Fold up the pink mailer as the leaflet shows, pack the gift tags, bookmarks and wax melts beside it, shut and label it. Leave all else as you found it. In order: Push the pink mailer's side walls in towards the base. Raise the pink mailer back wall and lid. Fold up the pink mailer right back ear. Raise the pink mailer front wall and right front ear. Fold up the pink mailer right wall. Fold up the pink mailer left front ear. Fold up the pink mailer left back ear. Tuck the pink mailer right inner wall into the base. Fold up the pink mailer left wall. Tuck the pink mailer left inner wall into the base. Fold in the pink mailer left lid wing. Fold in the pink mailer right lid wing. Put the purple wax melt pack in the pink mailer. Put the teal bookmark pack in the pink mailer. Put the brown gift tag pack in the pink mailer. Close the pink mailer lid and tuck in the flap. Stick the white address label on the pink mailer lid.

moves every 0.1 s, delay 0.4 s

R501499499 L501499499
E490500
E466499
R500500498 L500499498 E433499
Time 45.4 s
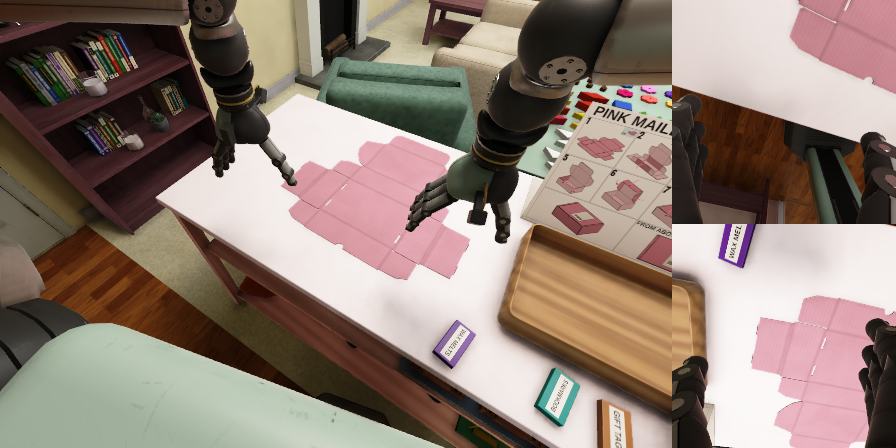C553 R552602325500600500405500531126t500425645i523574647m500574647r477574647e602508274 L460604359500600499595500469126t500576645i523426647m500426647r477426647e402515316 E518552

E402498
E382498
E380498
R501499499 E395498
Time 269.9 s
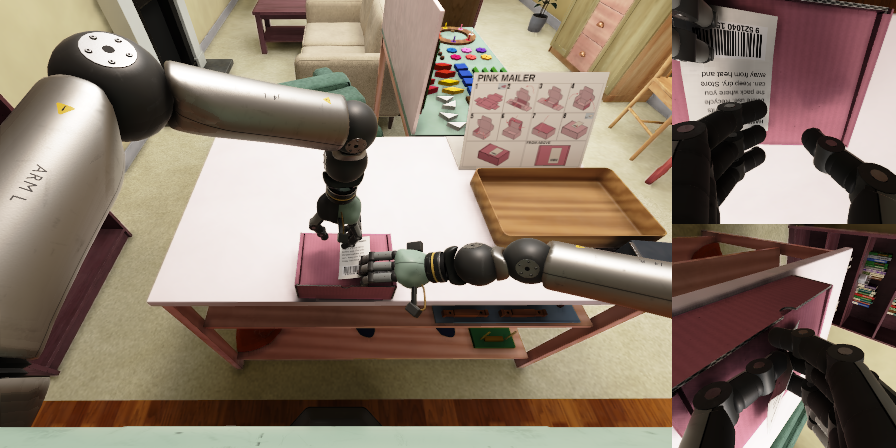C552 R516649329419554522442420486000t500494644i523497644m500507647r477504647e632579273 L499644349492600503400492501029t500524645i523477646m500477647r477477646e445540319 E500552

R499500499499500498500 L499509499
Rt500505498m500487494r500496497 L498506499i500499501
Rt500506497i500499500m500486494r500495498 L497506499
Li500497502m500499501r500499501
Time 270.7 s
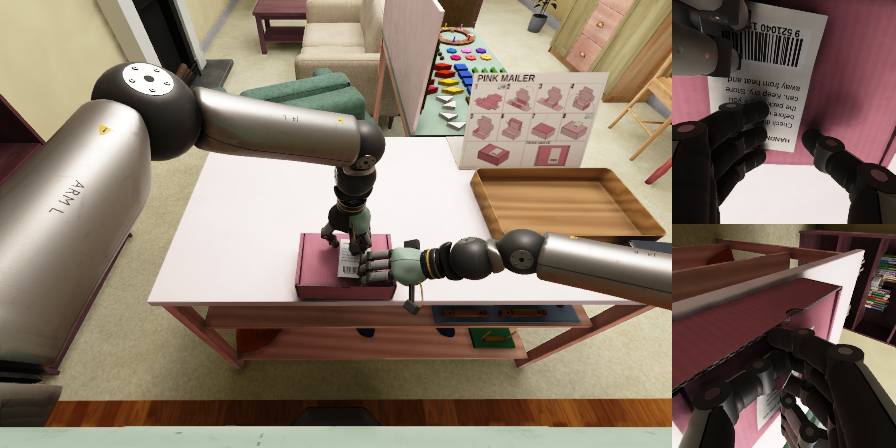C552 R516651330423560520437423490000t500493645i523497644m500507647r477502645e631578277 L506652350496600503400496501028t500524645i523479645m500478646r477478646e449547320 E500552

R499497499t500499500i500501500m500501500r500501500
R499496499 Li500494503r500497501
R499495499i500502500m500501500r500502500
R500495499t500500499i500502500m500502499 Li500493503m500496501
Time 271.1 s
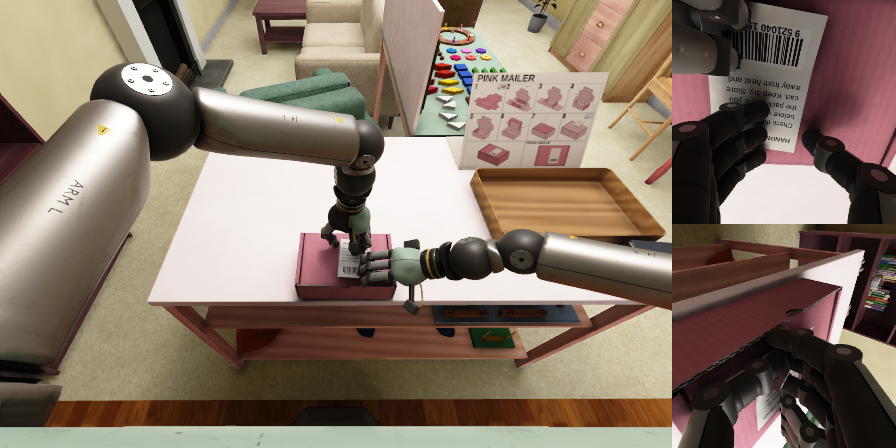C552 R516651330423560520437423490000t500492645i523496644m500506647r477501645e630578277 L506652350496600503400496501028t500524645i523479645m500478646r477478646e449547320 E500552

R500495499t500498499i500504500m500504500r500504500e501495501
R499495498t500495499i500511501m500507500r500509501 Li500493503m500496501
R500494498t500491498i500516502m500509500r500513501 Li500492503m500497501
R503495497t500488498i500518502m500511500r500515501 L498506499m500497501r500497501
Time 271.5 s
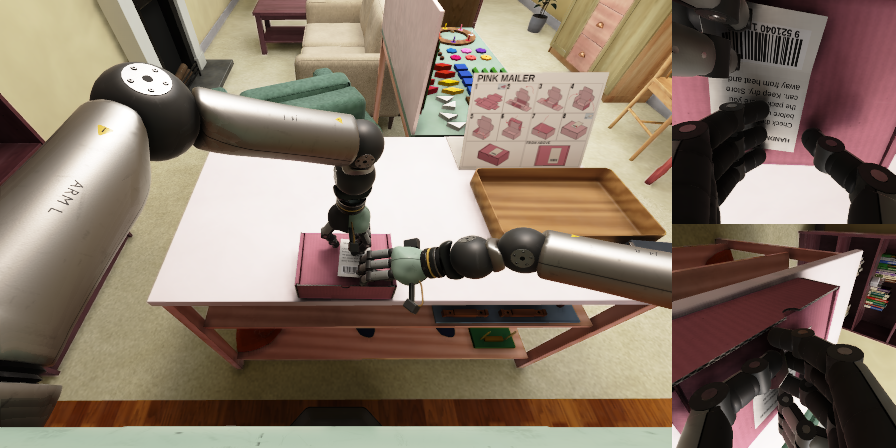C552 R516650330423560520437423490000t500490646i523497644m500507647r477501645e631578277 L506652350496600503400496501028t500524645i523479646m500478646r477478646e449547320 E500552

R507496496t500490498i500514502m500507500r500511501 Lm500497502r500497502
R511497494t500493498 Li500492503
R513498493 L496506500501500502500i500494503
R515497492t500500498 Li500497502
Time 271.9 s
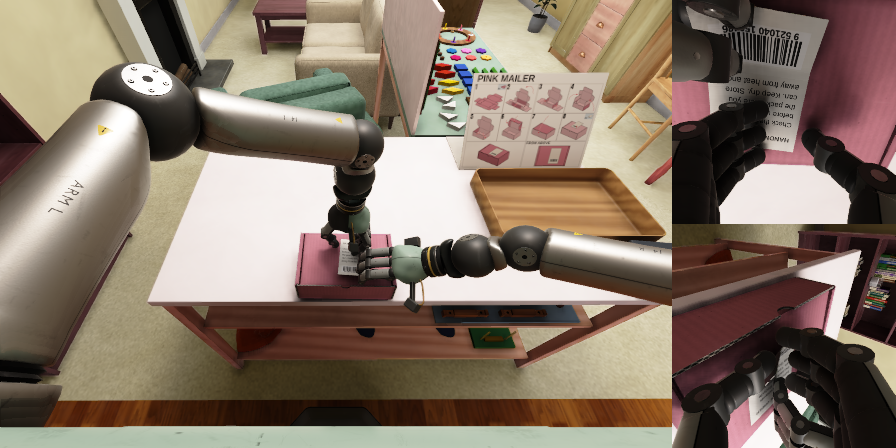C552 R516648330423560520437423490013t500482646i523506644m500513647r477509646e631577277 L506652350496600503400496501029t500524645i523479646m500477646r477477646e449547320 E500552

R517496492t500503498 Li500500502m500502500r500501500
R523493491t500505499 Li500503501r500502499
R530489491t500506499 Li500506500m500503499r500503498
R539485492t500508499 Li500510500r500502499
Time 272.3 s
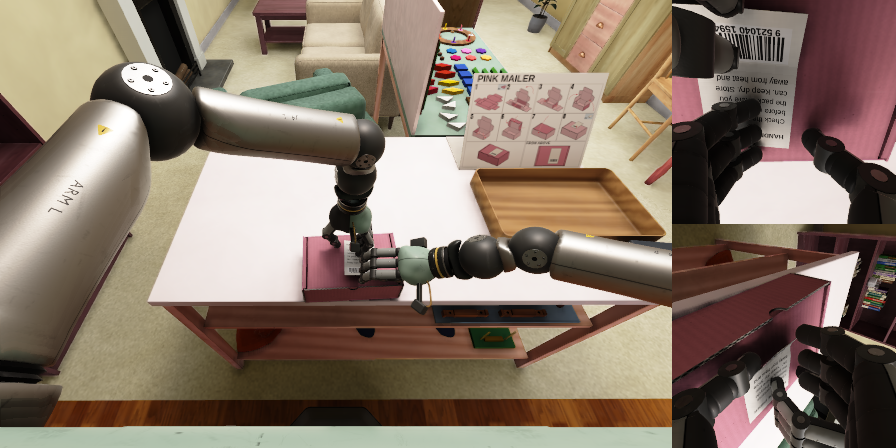C552 R519647328422560520438422489031t500471645i523519646m500520647r477519646e633575274 L507652350497600502400497501033t500524645i523471648m500474648r477474648e449547320 E500552

R544481495t500510498 L494508500i500512500
R546479497t500512497 Li500513500
R546480498t500511497 Li500512500
R535485499t500507499 Li500511500
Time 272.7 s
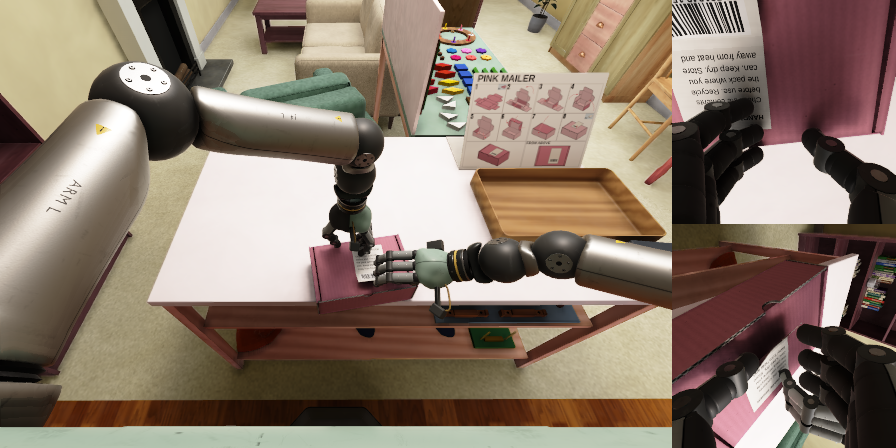C552 R528645325422559520438422489033t500469645i523519646m500520647r477519646e638571266 L507652350498600502400498502031t500524645i523466648m500475648r477476647e449547320 E500552

R522489500 Li500510500
R511494501t500501500 Li500510499
Rt500499501
R499499500t500498501 Li500509499
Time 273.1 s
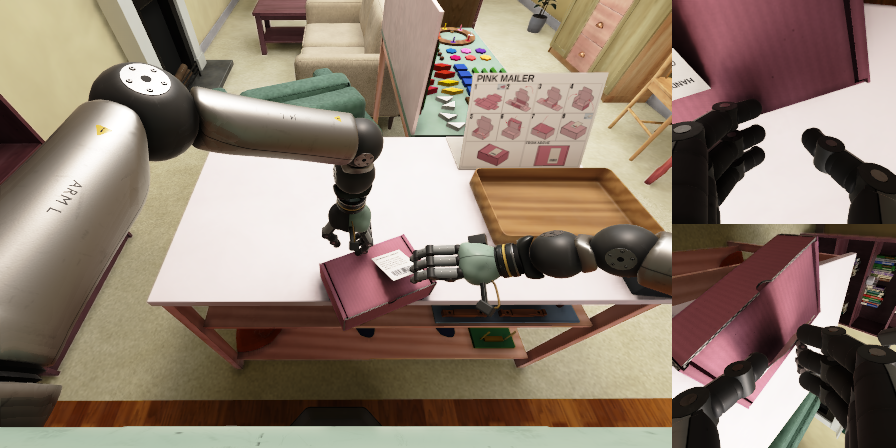C552 R547637324422560520438422489023t500479643i523519646m500520647r477519646e643563252 L507652350497600502400497501030t500524645i523474647m500477647r477477647e448547321 E500552

Rt500497501
Rt500497501 Li500501502
Rt500497501 Li500500502
Rt500497501 Li500498503
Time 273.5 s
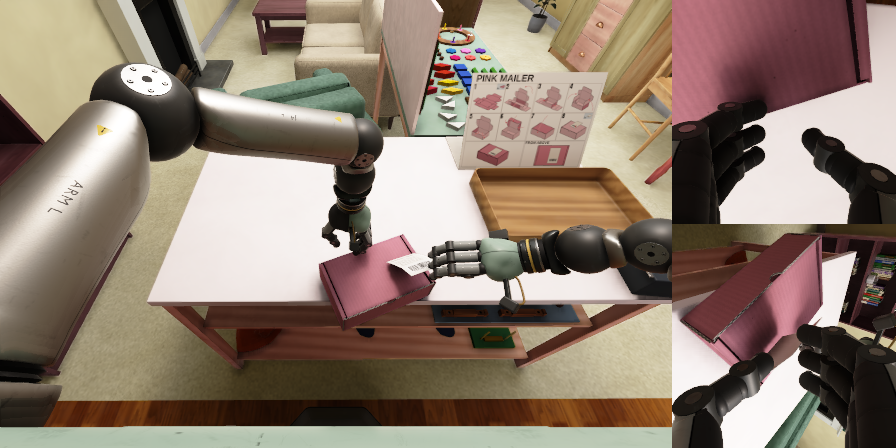C552 R553635324422560520437423490020t500482643i523519646m500520647r477519646e644561248 L506652350497600502400497501030t500524645i523480646m500477647r477477647e448547321 E500552

Rt500497501 Li500496503
Rt500497501 Li500495503
Li500494503
Li500493503
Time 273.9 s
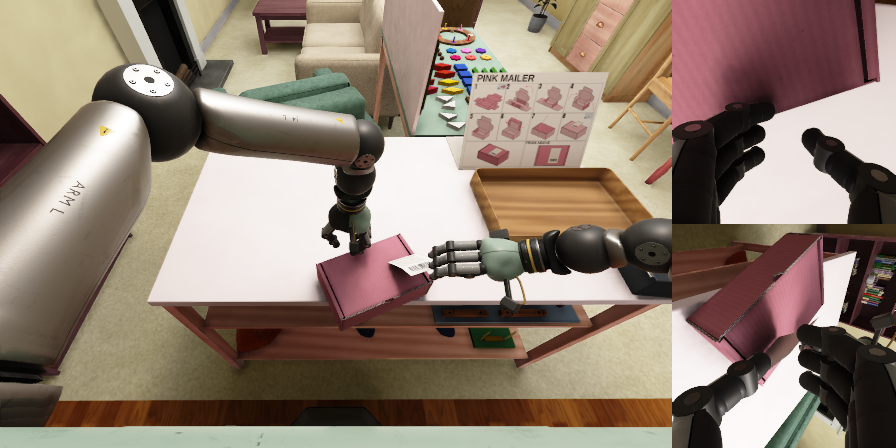C552 R553635324422560520437423490022t500480644i523519646m500520647r477519646e644560248 L506652350496600502400496501030t500524645i523484645m500477647r477477647e449547320 E500552

Li500492503
Li500491503
L496503498t500504500i500487503m500497499r500497499
L497500498t500507500i500481503m500494500r500494500
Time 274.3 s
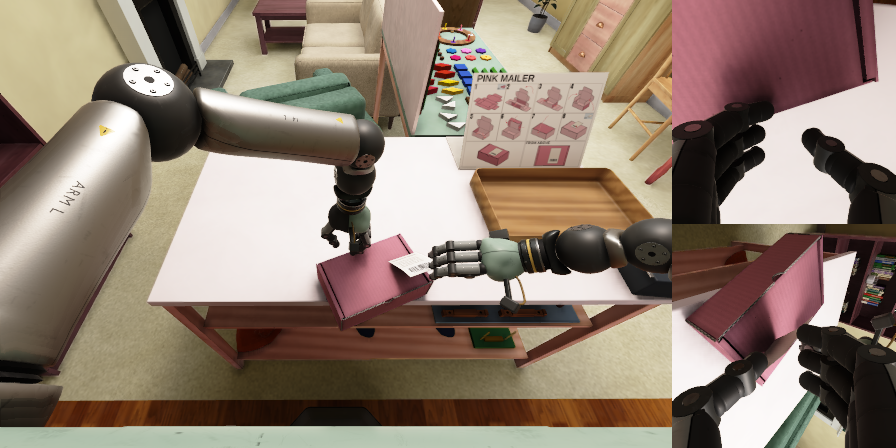C552 R553635324423560520437423490025t500477645i523519646m500520647r477519646e644561248 L506652350496600502400496501030t500524645i523483645m500477647r477477647e449547320 E500552

L498495497t500510500i500476503m500490500r500490500
Rt500501500 L500489496501499500500t500512500i500472501m500489500r500489500e502491499
L502489490501495500500t500513500i500478499m500488500r500488500
L505493483501489499500i500495499r500491500
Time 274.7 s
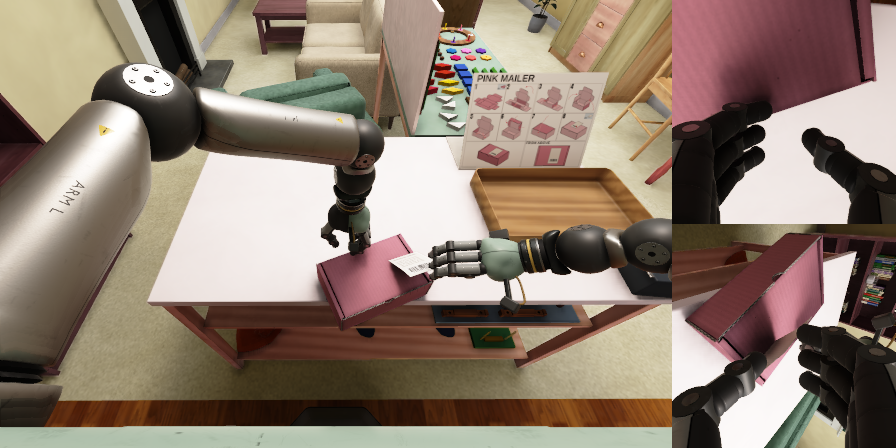C552 R553635324423560520437423490026t500476645i523519646m500520647r477519646e644561248 L506652350496600503400496501031t500525645i523481645m500476647r477476647e449547320 E500552

L506498477501486497500i500504499
L506500475500485497500i500508500
L507500475500485497500
L508501474501484497500m500499500
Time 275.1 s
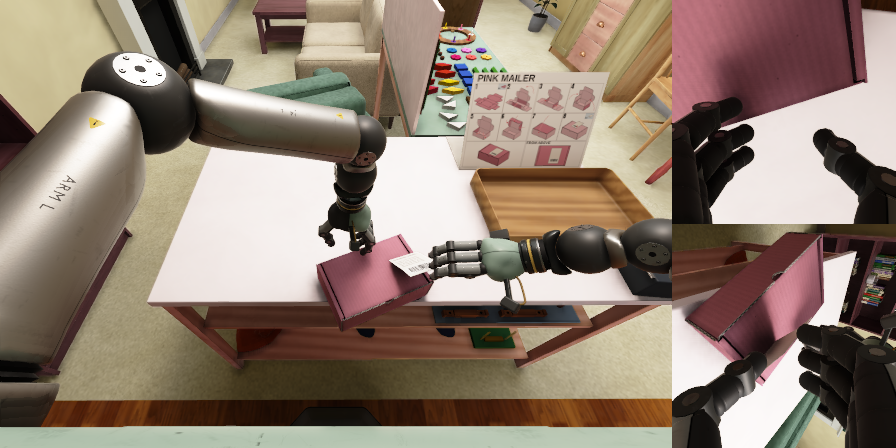C552 R553635324422560520437423490026t500476645i523519646m500520647r477519646e644560247 L506649348495600503400495498053t500536645i523455648m500465647r477465647e448544320 E500552

Rt500500499 L507502477501487498500
L505505482500490499500
L502508489500494499500
L500511496500498499500
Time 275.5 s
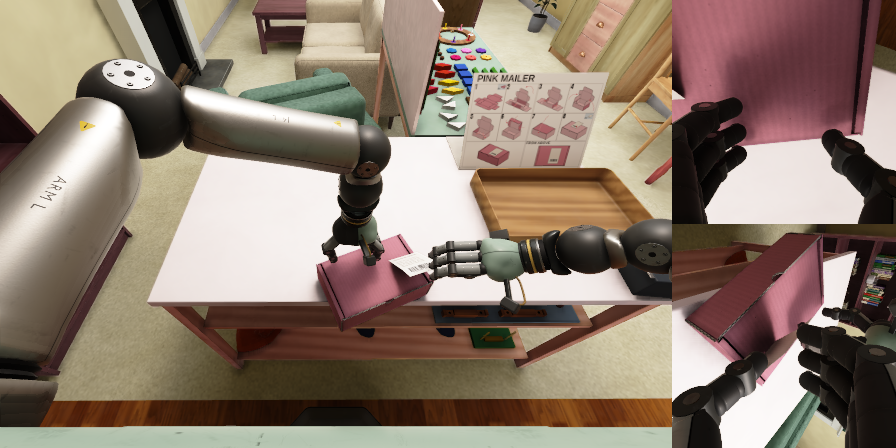C552 R553635324423560520437423490025t500477645i523519646m500520647r477519646e644560247 L509649338498600503403499476064t500542645i523458647m500460647r477460647e445547320 E500552

L499511499
L499508499
L498508498
hold
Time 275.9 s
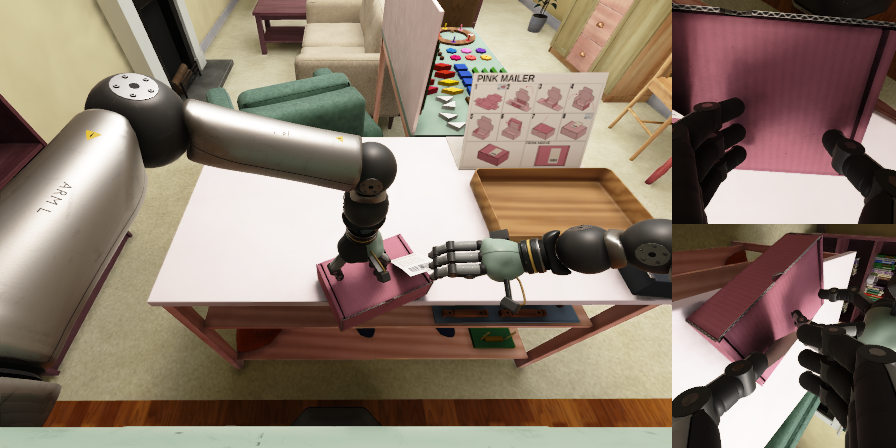C552 R553635324422560520437423490025t500477645i523519646m500520647r477519646e644560248 L512651331500600504408501461064t500542645i523459647m500460647r477460647e445550321 E500552

L498508499
Rt500500501 Lt500499501
Li500499500
R498499500500501500500 L497508500500501500500
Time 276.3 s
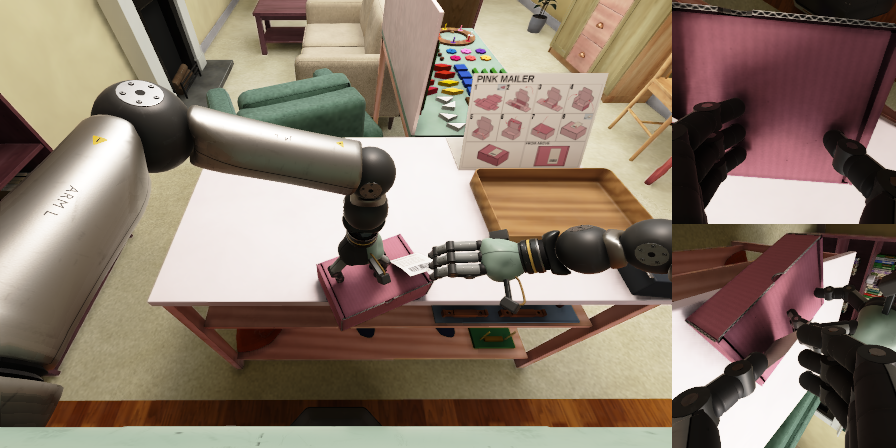C552 R553635324423560520437423490025t500477644i523519646m500520647r477519646e644561248 L512653331500600504408502460065t500543645i523460647m500460647r477460647e445552321 E500552

R496499501500502500500 L496508503500502500500r500499500e501501500
R493499503500503500500 L493508508501504500500
R491500504500505500500 L490508512501506500500
R490500504500506500500 L489508514500506499500
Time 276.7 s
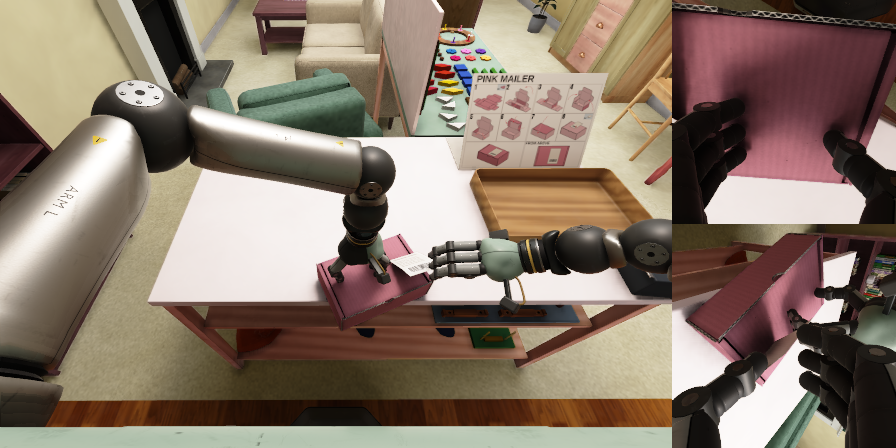C552 R553635324423560520437423490025t500477645i523519646m500520647r477519646e644561248 L512653332500600503408501460065t500543645i523460646m500460647r477460647e445552321 E500552

R489499504500506500500 L489508514500506499500
R489499505500506500500 L489508514501506500500
R490499504500506500500 L489508514501506500500
R490499504500506500500 L489508515500507499500
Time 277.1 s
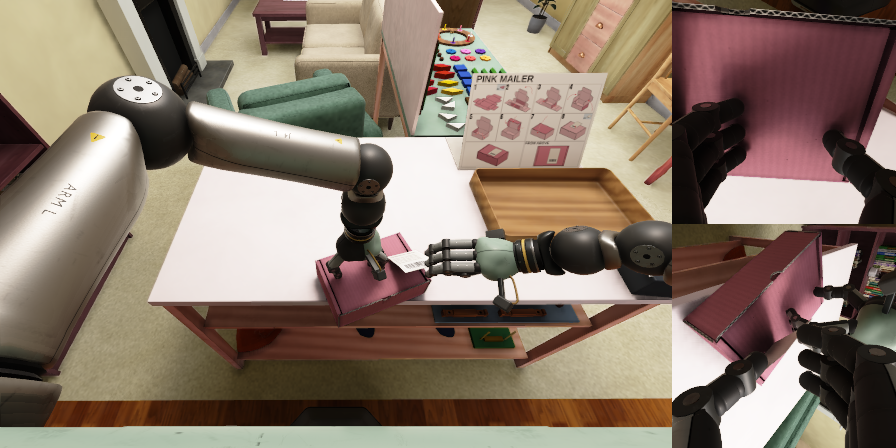C552 R551635326423560524437423493025t500477645i523519646m500520647r477519646e644561249 L511653334500600503406501465065t500542645i523459646m500459646r477460646e445550322 E500552

R490500504500506500500t500501499 L489508514500506499500i500501501
R489500505500506500500 L489508514501506500500
R489499505500506500500 L489508514501506500500t500500501
R489499505500505500500 L489508514500506499500
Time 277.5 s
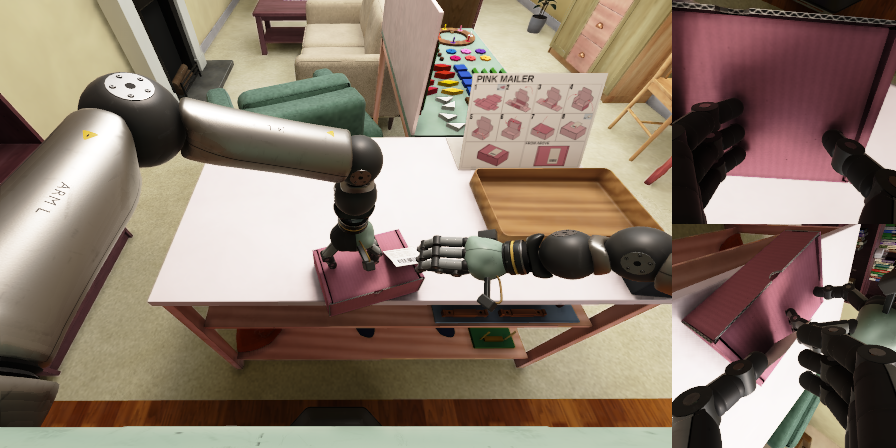C552 R547635328426560531437422499025t500477645i523519646m500520647r477519646e644562250 L508653340500600503404501473065t500542645i523459646m500459646r477459646e443550321 E500552

R488499505500506500500 L490508513500506499500
R488500505500506499500t500499500 L490508514501507500500i500502500
R489500505500505499500 L490508513501507500500t500501501m500501500
R489499505500506500500 L489508513500506499500e498501500
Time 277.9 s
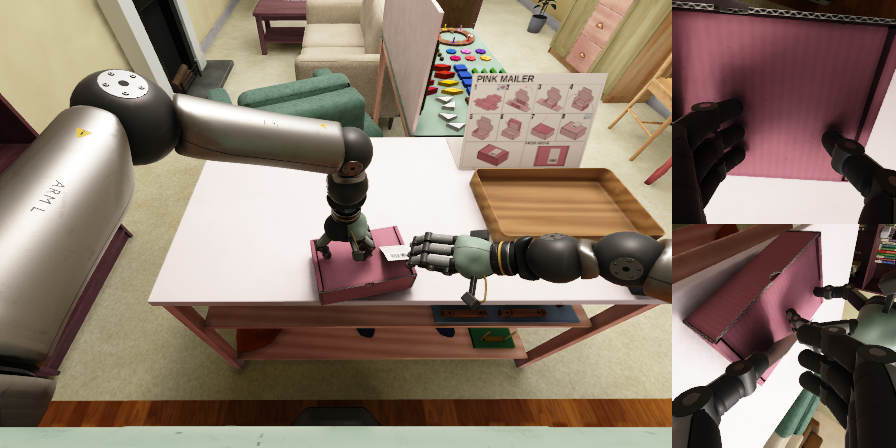C552 R543635330429560537437422504024t500478645i523519646m500520647r477519646e643564252 L505653346501600503402501482065t500541645i523459647m500459646r477459646e441549321 E500552

R488499505501506500500e497502511 L489508512500506499500i500502500
R489500504501505500500 L491508511501505499500t500502501r500501500
R491499504500504500500 L492508509500504499500
R495500501t500499501 L494508505500503499500
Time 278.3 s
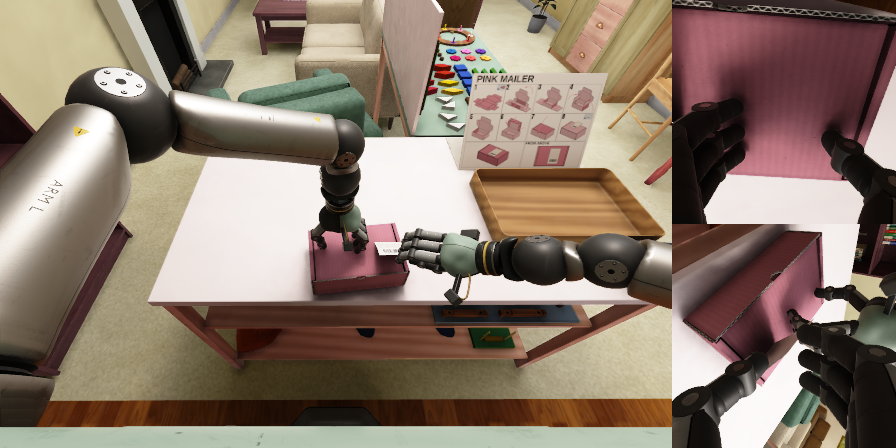C552 R539635332432560542437423509024t500478644i523519646m500520647r477519646e642566256 L502653351501600503401501490064t500541645i523459647m500459647r477459647e441548321 E500552

L496508502
R499499500 Lt500502501
Li500501501
Rt500501500 Lt500503501
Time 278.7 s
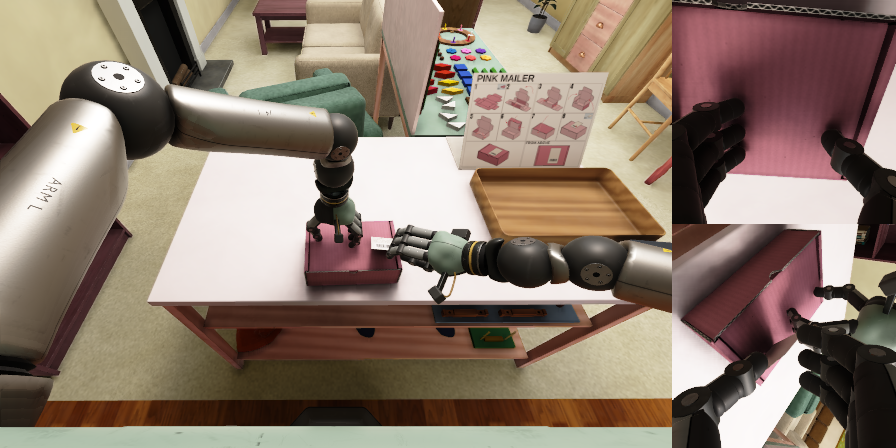C552 R534634335436560548439422514025t500477645i523519646m500520647r477519646e641567260 L499653357501600503400501498064t500541645i523460646m500460646r477459646e441547321 E500552

hold
Lt500503500
R498501501
hold
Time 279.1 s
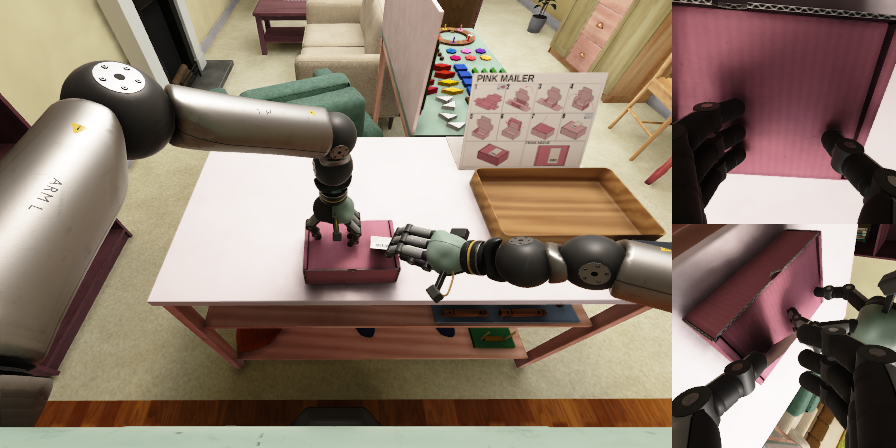C552 R534634335436560548439422515026t500476645i523519646m500520647r477519646e640567261 L499653357501600503400501499064t500541645i523460646m500460646r477460646e441547321 E500552

Lm500499500
R499500500 Li500500501
Rt500501499
L497507500t500499500i500502500m500502500r500502500
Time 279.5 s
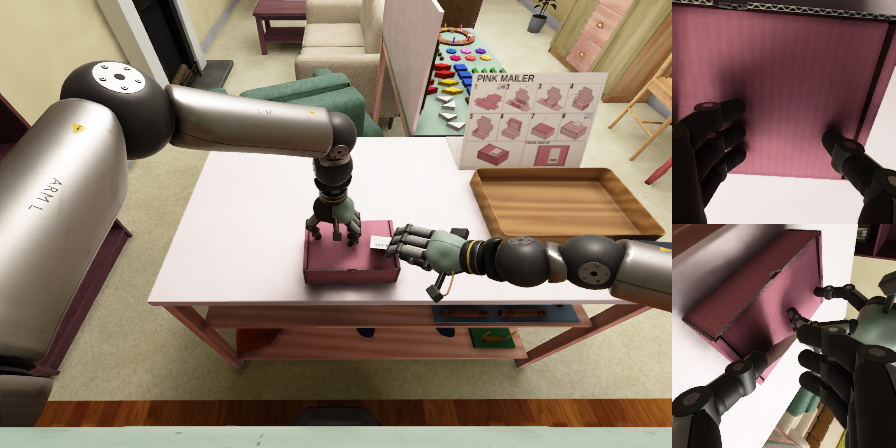C552 R534634335436560548439422515025t500477645i523519646m500520647r477519646e640567261 L499653357501600503400501499064t500542645i523460647m500460647r477460646e441547321 E500552

R499498500 L497504500t500495500i500506500m500506500r500506500
R498496500 L497499500t500491500i500509500m500509500r500509500
R498493501 L496491500501500501500t500488500i500512500m500512500r500511500
R498491501 L494483500501500503500t500488500i500512500m500512500r500512500
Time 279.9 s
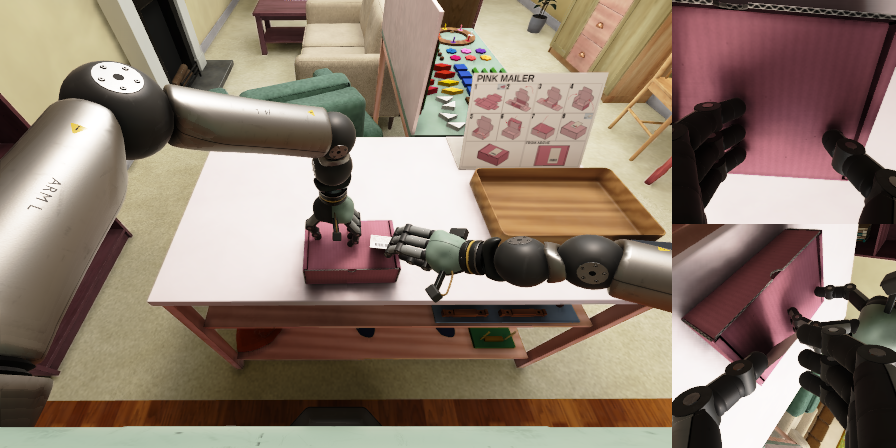C552 R534635335436560548439422515025t500477645i523519646m500520647r477519646e640567261 L499653357501600503400502499064t500542645i523460647m500460646r477460646e441547321 E500552

R498490499t500499500 L490477501500500506500t500489500i500505500m500506500r500510500
R498491499 L487476502500499508500t500495500i500505500m500505500r500505500
R499493500 L487480502500499508500t500495500i500504500m500504500r500503500
R499495501 L490487502500499506500t500494498i500505499m500504499r500503499
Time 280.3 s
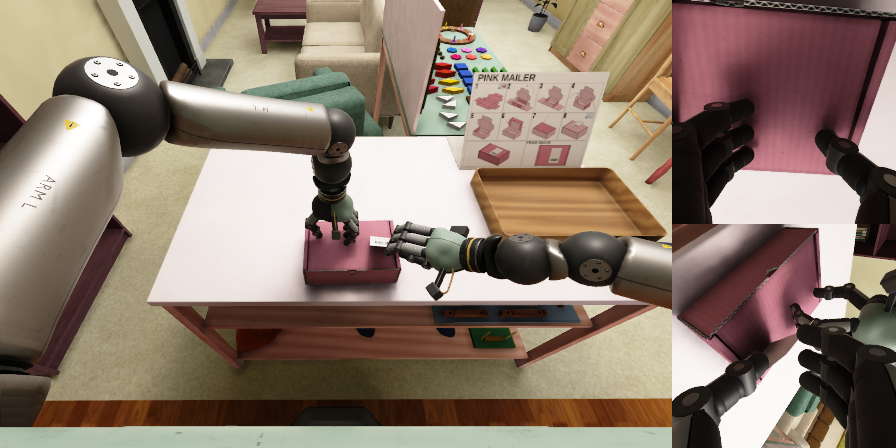C552 R534633335436560548439422515024t500478644i523519646m500520647r477519646e641566260 L498651357501600503400501499051t500536645i523467647m500467647r477467647e440546320 E500552

R499497500 L494493501t500482494i500510497m500510497r500510497
Rt500500501 L498498499500500501500t500499500i500501500m500501500r500501500
Lt500492498i500504499m500504499r500504499
Lt500507503i500496502m500496502r500496502
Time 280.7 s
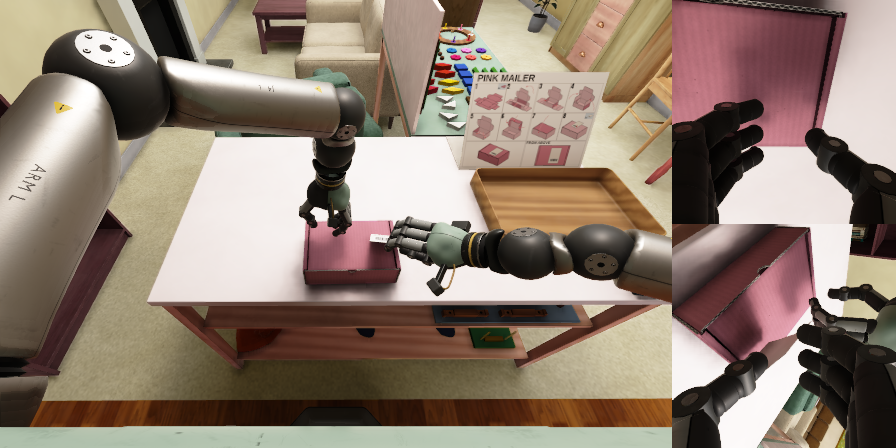C552 R533630335436560548439422515025t500477644i523519646m500520647r477519646e641565260 L493642358489599503401490498033t500527645i523475647m500476647r477476647e443539320 E500552

Lr500497501
Li500497501
R499500498
hold
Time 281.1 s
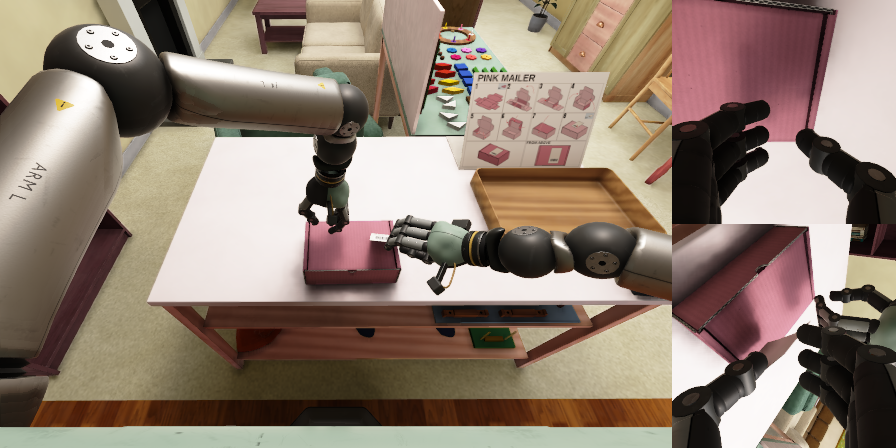C552 R533629335436560548439422515025t500477645i523519646m500520647r477519646e641565260 L492641358488599503401488497021t500519643i523480646m500480645r477480645e445538319 E500552

R499499498
hold
Rt500500499
hold
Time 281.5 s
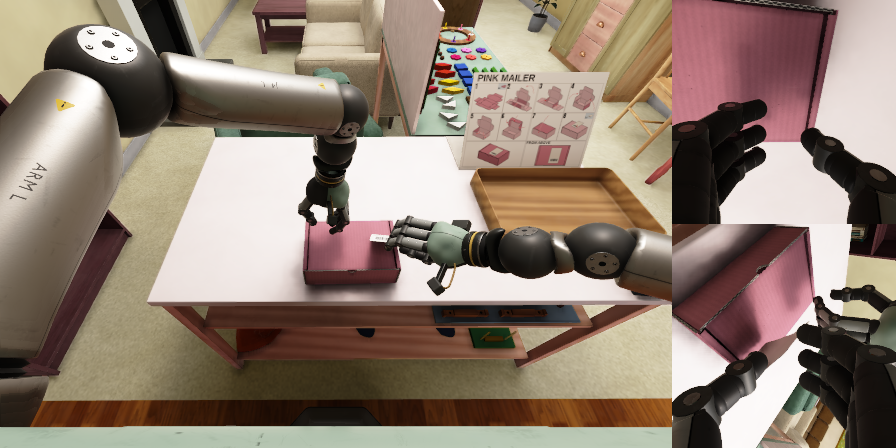C552 R533629335436560548439422515025t500477645i523519646m500520647r477519646e641565260 L492641358488599503401488497029t500524645i523477647m500477647r477478646e445538319 E500552

hold
R496500499502499500500
R493500499504498500500
R490501500507497500500
